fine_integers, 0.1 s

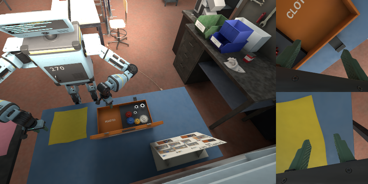R 461 -215 98, 0 -1 -100, 0 -100 1, 47. L 348 275 126, 0 0 -100, -85 -53 0, 82. Base. Camera 904 353 1041, -55 18 -81, 23 97 5
46081,-21530,9784,31345,-52,29,4651,34790,27496,12559,-27475,15214,-29,8190,0,0,0

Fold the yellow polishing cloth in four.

45796,-21233,9684,31243,-2511,20,4651,35144,26083,12259,-26714,16515,-30,7492,2,16,0
